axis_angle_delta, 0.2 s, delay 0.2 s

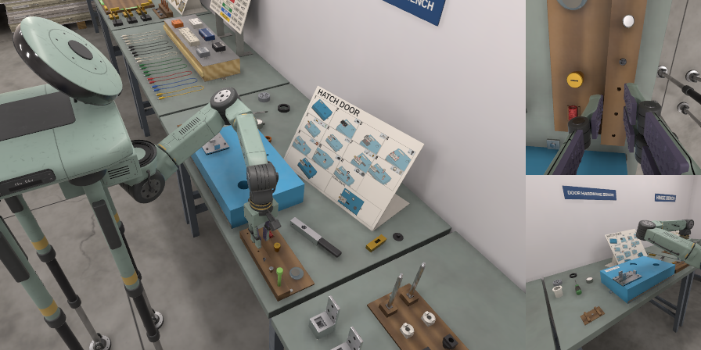R 495 -284 94, 0 1 -100, -100 -9 0, 22. Base. Camera 153 -980 1042, 33 67 -67, 89 -45 0

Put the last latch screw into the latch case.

position: -0.4 -3.3 -0.8; rotation: -0.11 0.03 -0.99 5.0
base: 0.0 0.0 0.0
